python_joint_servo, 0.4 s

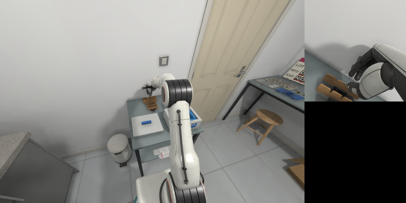R joints 8 36 84 20 18 -34, 845 -57 85, 17 1 -99, 99 0 17, 14, tips 21 49 177, 33 84 178, 9 84 178, -14 57 94, -30 56 85. Torso joints 494. Base. Camera 24 134 710, 73 -20 -65, -26 -97 0
arm.servo_j([0.135, 0.623, 1.463, 0.355, 0.312, -0.585])
arm.gripper.move(0.014)
arm.move_thumb(0.021, 0.049, 0.177)
arm.move_index(0.033, 0.084, 0.178)
arm.move_middle(0.009, 0.084, 0.178)
arm.move_ring(-0.014, 0.057, 0.094)
arm.move_little(-0.030, 0.056, 0.085)
torso.move(0.494)
base.move(0.000, 0.000, 0.000)

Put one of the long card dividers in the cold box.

arm.servo_j([0.125, 0.667, 1.368, 0.115, 0.472, -0.430])
arm.move_thumb(0.022, 0.049, 0.176)
arm.move_index(0.033, 0.084, 0.179)
arm.move_ring(-0.014, 0.058, 0.093)
arm.move_little(-0.029, 0.056, 0.084)
